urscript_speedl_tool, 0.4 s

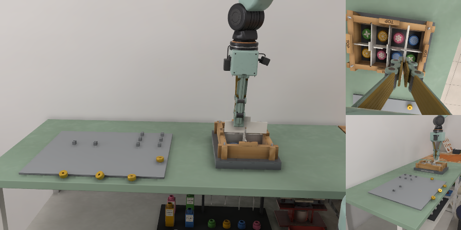R 223 391 1236, -1 100 0, -6 0 -100, 3. Base. Camera 530, 0 29 96, 100 0 0

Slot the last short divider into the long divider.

speedl(in_tool([0.006, 0.002, 0.032, 0.00, 0.00, 0.00]), a=5)
rq_move(255)
set_base([0.000, 0.000, 0.000])
